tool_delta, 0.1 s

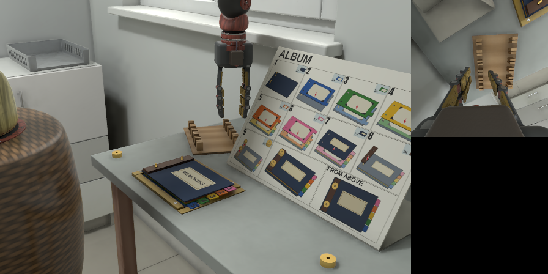R 71 371 1147, 0 100 0, -99 0 -16, 46. Base. Camera 452, 0 37 93, 100 0 0

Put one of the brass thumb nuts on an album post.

R501501513500499499488 B500500500
